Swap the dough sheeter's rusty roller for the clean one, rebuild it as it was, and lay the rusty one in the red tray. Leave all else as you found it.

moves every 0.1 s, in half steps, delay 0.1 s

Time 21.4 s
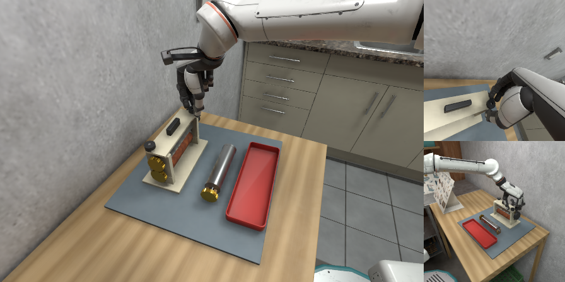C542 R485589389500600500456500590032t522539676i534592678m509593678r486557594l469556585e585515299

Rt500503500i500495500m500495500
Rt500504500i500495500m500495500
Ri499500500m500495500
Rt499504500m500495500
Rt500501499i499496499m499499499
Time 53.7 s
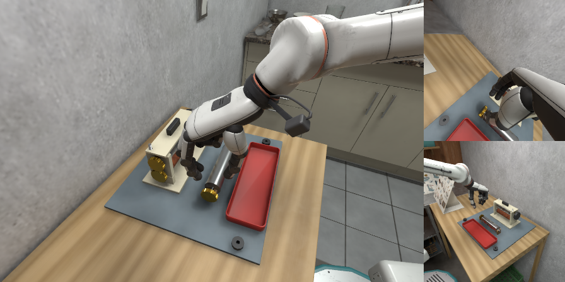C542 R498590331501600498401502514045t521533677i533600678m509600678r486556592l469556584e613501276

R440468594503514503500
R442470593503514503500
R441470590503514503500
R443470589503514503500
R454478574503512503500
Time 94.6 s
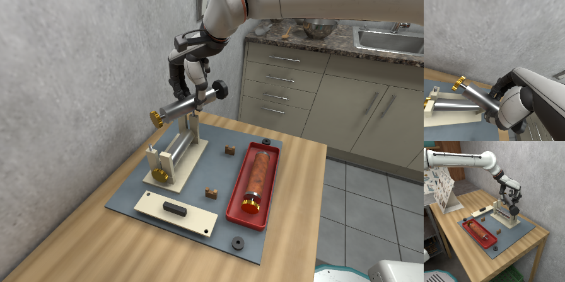C542 R483579381503600501429501570037t522535677i534593678m509593679r485560580l469559572e589512296

R460494455497444506500
R470508464497456503500
R481520477497472503500
R491530489497488503500
R500530497497496503500
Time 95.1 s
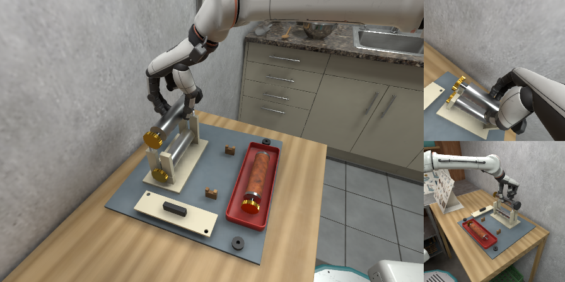C542 R474582372501600501406500535037t522535677i534593678m509593679r485560580l469559572e587514299

R504516498
R504500498
hold
hold
hold
R497494500
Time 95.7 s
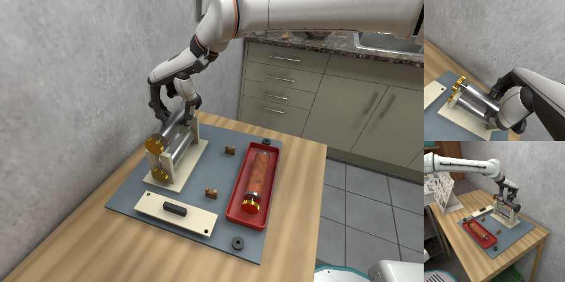C542 R474586372500600500406500534037t522535677i534593678m509593679r485560580l469559572e586514300

R493494502
R494498500501500499500
R500502497
R503502497
R501502499
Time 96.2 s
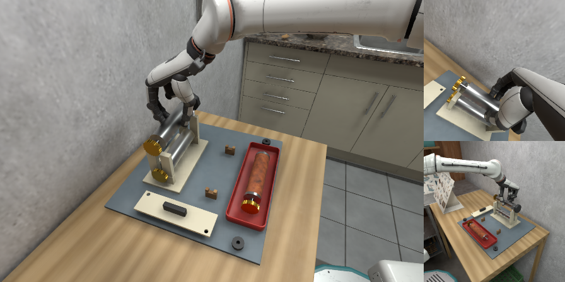C542 R473588372501600500406500534037t522535677i534593678m509593679r485560580l469559572e585515301

R501502499
R503504497
R504504498
R504502498
R501502499
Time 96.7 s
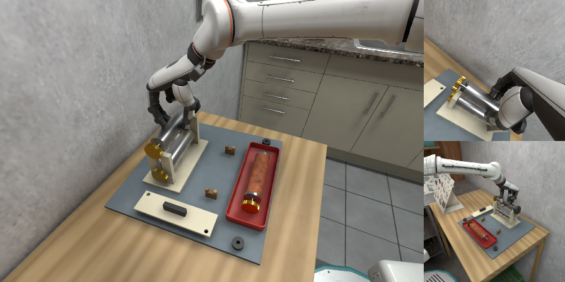C542 R473591373501600500406500534037t522535677i534593678m509593679r485560580l469559572e585516301

R501502499
R503504497
R503502497
R501502499
R501502499
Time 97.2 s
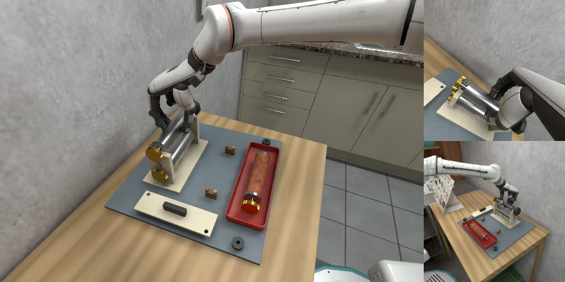C542 R473594373500600501406500534037t522535677i534593678m509593679r485560580l469559572e585516301

hold
R503494497
hold
hold
R501504499
R501518499
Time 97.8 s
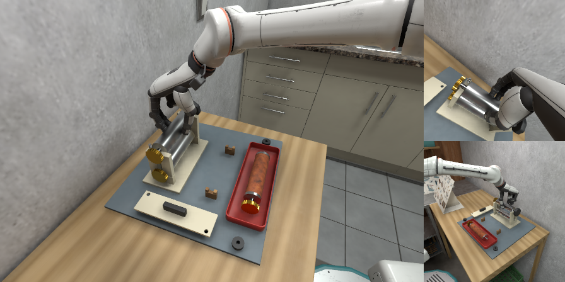C542 R473595372500600501406500534037t522535677i534593678m509593679r485560580l469559572e585516301

R503524497
R504518498
R504512498
R501508499
R501504499
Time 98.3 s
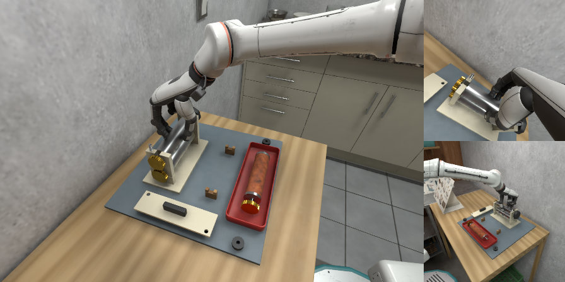C542 R473601373500600501406500534037t522535677i534593678m509593679r485560580l469559572e584517302

hold
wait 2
R503496497t504535489i497482495m499483493r500501499
R503494497t501512498i499494499m500494498
Rt500499500i500501500m500501500r500499500
R501490499t500499500r500499500
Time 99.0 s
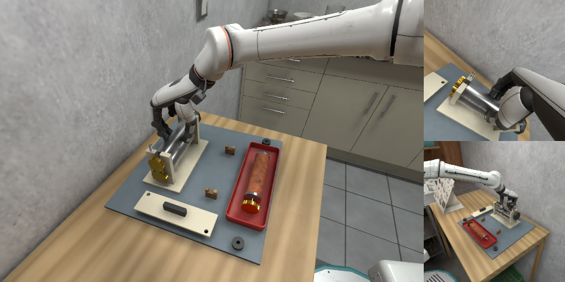C542 R473602373500600501406500534039t522534677i534594679m509594679r486561580l469559572e584517302

R501476499t500499500i500501500m500501500
R503458497500498500500t500499500i500502500m500502500
R502436491500492500500t500496500i500505500m500506500r500500502l500499502
R503420481500486500500t500499499m500505499r500499505l501496504
R505428462499468499500t500501499m500502499l500499506
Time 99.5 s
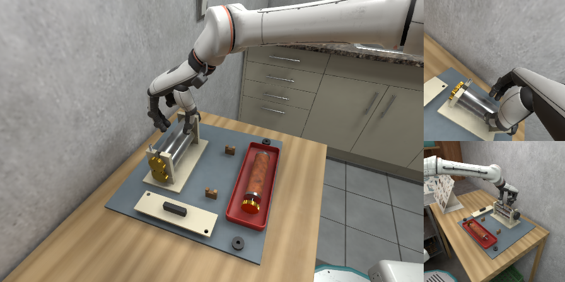C542 R473591371500600501405500530047t522530677i534598679m509599679r486559581l469558573e585516301

R506452443499452499500r500498509l501499504
R504482433499442499500t500502500l501499507
R507502428497438500500i500500499r500499506
R507512425496436499500r500500503l501499505
R508512423496434499500r500500502
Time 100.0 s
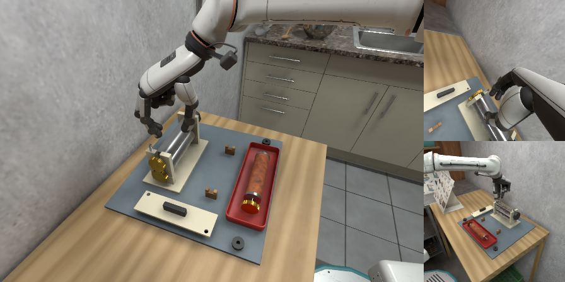C542 R474583355500600502402500481046t522533676i534599678m509600678r486557592l470555583e586515300

R507512425496434499500
R507512425497436497500
R507514425497436497500
R507516425497434497500
R507532428497438497500
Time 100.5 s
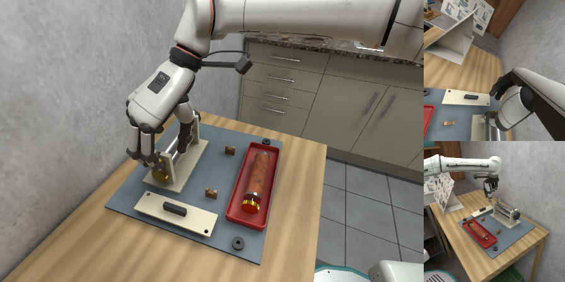C542 R475586335499600502431501427046t522533676i534600678m509600678r486557594l470555584e579519301

R506550432496444496500
R505570450496460496500
R503580470497474497500
R505568486
R504544493499496499500
